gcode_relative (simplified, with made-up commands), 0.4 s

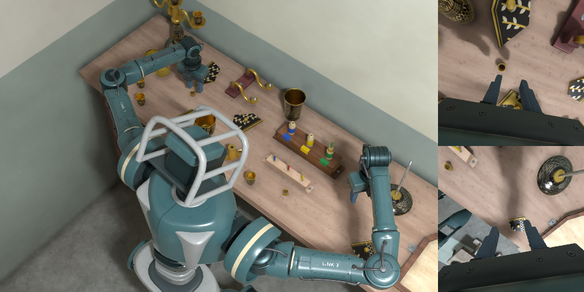R 432 -309 1082, 0 0 -100, 83 -56 1, 49. L 482 451 953, 3 -2 -100, 20 -98 3, 35. Base. Camera -473 -605 2559, 41 41 -81, 68 -73 -2

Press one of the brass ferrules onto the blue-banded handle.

T2 G91 G1 X-1.5 Y10.7 Z-9.5 A0.6 B1.2 C1.0 S35.2
